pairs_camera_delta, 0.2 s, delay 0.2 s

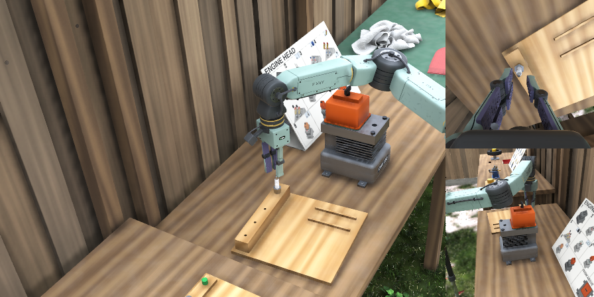R 147 53 1601, 11 82 56, 50 44 -75, 24. Base. Camera 1088, -11 -82 -56

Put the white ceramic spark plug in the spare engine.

position x=+0 y=+2 z=+2 rotation rx=+0.0 ry=-0.1 rz=+0.1 grip=-4
